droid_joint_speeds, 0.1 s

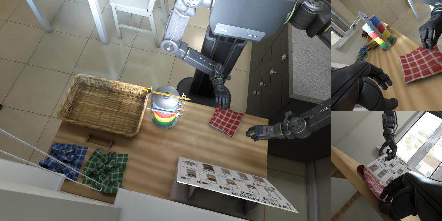R joints -2 18 -85 87 -89 -64 109, 256 58 4, 63 23 -74, 70 25 67, 6, tips 13 33 103, 20 51 105, 5 53 104, -8 35 49, -18 34 44. L joints 88 55 -131 100 -38 26 92, 424 191 113, 1 -9 -100, -9 99 -9, 24, tips 12 -21 105, 20 -58 106, 5 -58 105, -8 -34 55, -18 -33 50. Torso joints 773. Base. Camera 842 -171 1069, -42 -5 -91, -22 97 4

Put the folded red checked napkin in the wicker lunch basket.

[0.01, 0.00, 0.01, 0.04, 0.02, 0.02, -0.04, 1.00, 0.000, 0.000, 0.000, 0.000, 0.000, 0.000, 0.001, -0.019, -0.001, 0.000, 0.000, 0.000, 0.000, 0.000, 0.000, 0.00, 0.00, 0.00, 0.00, 0.00, 0.00, 0.00, 0.71, 0.000, 0.000, 0.000, 0.000, 0.000, 0.000, 0.000, 0.000, 0.000, 0.000, 0.000, 0.000, 0.000, 0.000, 0.000, 0.000, 0.000, 0.000, 0.00]
